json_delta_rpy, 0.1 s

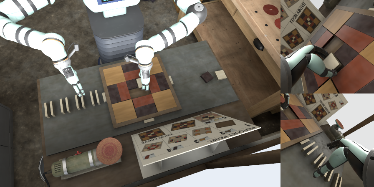R 489 -277 127, 0 0 -100, 98 18 0, 81, tips 13 -10 103, 20 90 104, 6 89 106. L 510 21 42, -26 -2 -96, -96 0 26, 48, tips 12 -9 105, 20 -69 105, 5 -69 106. Base. Camera 913 -139 861, -39 15 -91, 29 96 3

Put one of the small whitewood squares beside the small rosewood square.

{"left": {"position": {"x": -3.1, "y": -0.8, "z": 1.8}, "grip": 0.65, "index": {"index_x": 0.0, "index_y": -1.4, "index_z": 0.0}, "middle": {"middle_x": 0.0, "middle_y": -1.7, "middle_z": 0.0}}}
